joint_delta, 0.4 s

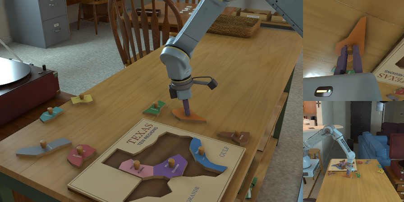R joints 17 48 8 100 -33 50 -39, 545 -126 27, -18 -10 -98, -51 86 0, 14. Torso joints 516. Base. Camera 205 698 530, 44 -77 -47, -87 -49 0

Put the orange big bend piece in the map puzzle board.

R501483502501502519493486 B500500500
